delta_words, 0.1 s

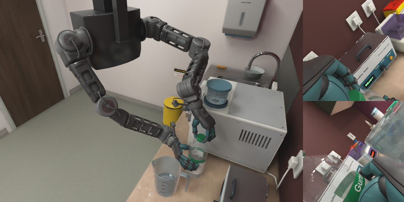R 220 719 591, 92 4 -38, -38 0 -92, 72, tips 13 4 125, 21 92 127, 4 90 125, -12 91 121. L 216 587 592, 1 100 0, -71 0 71, 25, tips 20 -27 124, 24 -66 125, 5 -68 125, -10 -43 56. Base. Camera 826, 0 56 83, 100 -1 0

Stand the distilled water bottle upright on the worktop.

R right 1 ccw 1 close 15t501531498i500491501m500487499r500494500 L down 1 cw 6 close 18t491472489i498516495m501512496r500501500 B500500500
